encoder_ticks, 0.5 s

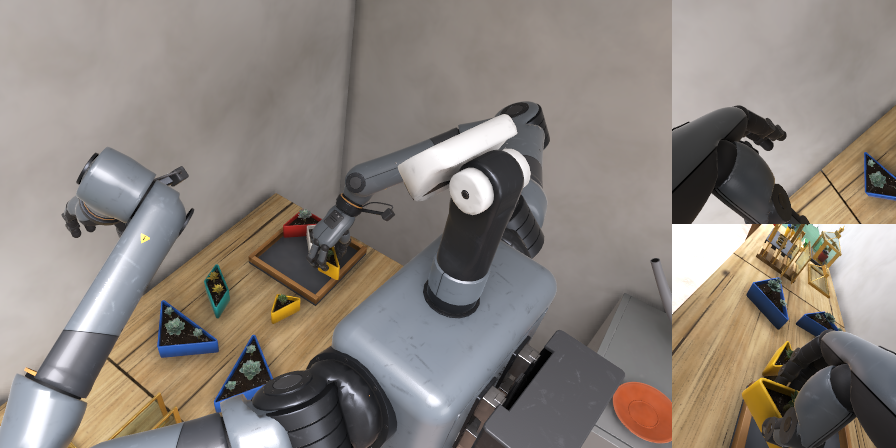R joints 54 83 -81 112 118 -37 -65, 457 -249 118, 0 -1 -100, 14 99 -1, 32, tips 17 21 123, 25 67 124, 6 73 125, -13 42 57. L joints 51 76 -25 133 70 -93 62, 520 198 469, -1 0 -100, -100 0 1, 96, tips 17 13 122, 29 -106 123, 6 -107 125, -18 -107 121. Torso joints 829. Base. Camera -105 417 1117, 45 -54 -71, -73 -68 6
2658,2996,1126,3324,3393,1626,1306,32,17,21,123,25,67,124,6,73,125,-13,42,57,2633,2908,1759,3559,2841,987,2751,96,17,13,122,29,-106,123,6,-107,125,-18,-107,121,829,0,0,2048

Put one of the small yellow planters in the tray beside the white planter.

2648,2844,1228,2926,3488,1208,833,18,19,38,120,24,60,122,6,61,121,-13,41,57,2633,2908,1759,3559,2841,987,2751,96,17,13,122,29,-106,123,6,-107,125,-18,-107,121,829,0,0,2048
